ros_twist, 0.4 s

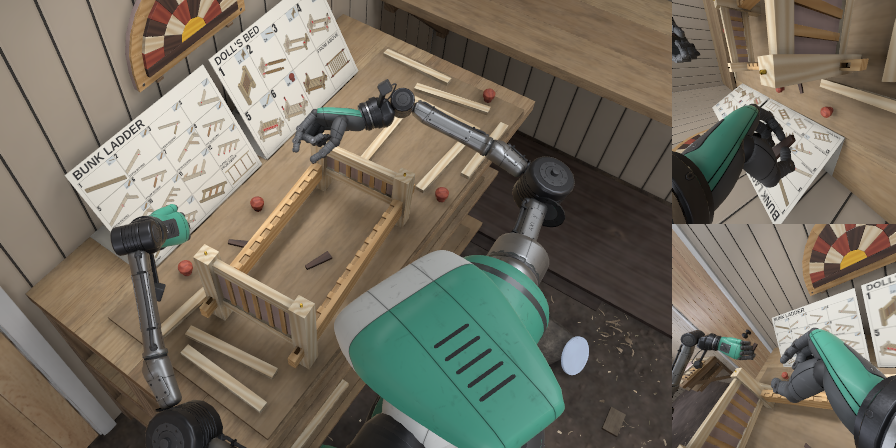R 528 -292 316, 1 93 -36, 99 3 11, 15, tips 15 25 124, 15 68 125, 6 43 74, -10 41 66, -21 39 59. L 679 5 231, 70 0 -72, 33 89 32, 3, tips 18 -33 107, 19 -59 108, 7 -44 68, -10 -41 60, -21 -40 54. Base. Camera -45 387 1320, 34 -46 -82, -81 -59 0

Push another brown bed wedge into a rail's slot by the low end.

right_twist: {linear: {x: 0.041, y: -0.025, z: -0.053}, angular: {x: 0.61, y: 0.61, z: -0.62}}
right_gripper: {position: 0.015}
right_thumb: {thumb_x: 0.000, thumb_y: 0.000, thumb_z: 0.000}
right_index: {index_x: 0.000, index_y: 0.000, index_z: 0.000}
right_middle: {middle_x: 0.000, middle_y: 0.000, middle_z: 0.000}
right_ring: {ring_x: 0.000, ring_y: 0.000, ring_z: 0.000}
right_little: {little_x: 0.000, little_y: 0.000, little_z: 0.000}
left_twist: {linear: {x: -0.058, y: -0.131, z: 0.138}, angular: {x: 0.40, y: -0.63, z: -0.81}}
left_gripper: {position: 0.001}
left_thumb: {thumb_x: 0.000, thumb_y: 0.000, thumb_z: 0.000}
left_index: {index_x: 0.000, index_y: 0.000, index_z: 0.000}
left_middle: {middle_x: 0.000, middle_y: 0.000, middle_z: 0.000}
left_ring: {ring_x: 0.000, ring_y: 0.000, ring_z: 0.000}
left_little: {little_x: 0.000, little_y: 0.000, little_z: 0.000}
cmd_vel: {linear: {x: 0.000, y: 0.000}, angular: {z: 0.000}}
